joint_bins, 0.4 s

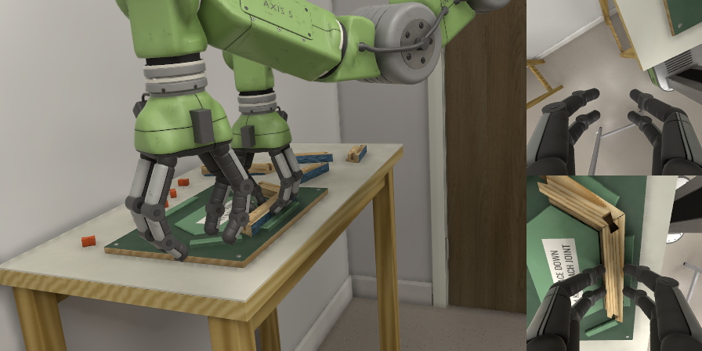R joints -55 6 45 50 136 125 10, 354 196 36, 0 0 -100, -100 -1 0, 23, tips 18 -19 147, 18 20 146, -18 20 146, -18 -20 146. L joints 60 -23 74 62 61 -149 62, 272 533 115, 0 0 -100, -47 -88 0, 42, tips 18 29 147, 18 -29 146, -18 -29 146, -18 29 146. Torso joints 786. Base. Camera -62 1024 326, 44 -86 -25, -90 -43 -9

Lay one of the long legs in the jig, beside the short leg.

128 129 127 128 129 127 129 71 128 121 128 128 136 128 128 136 128 128 120 128 128 128 128 128 128 128 128 85 128 128 128 128 128 128 128 128 128 128 128 128 128 128 128 128
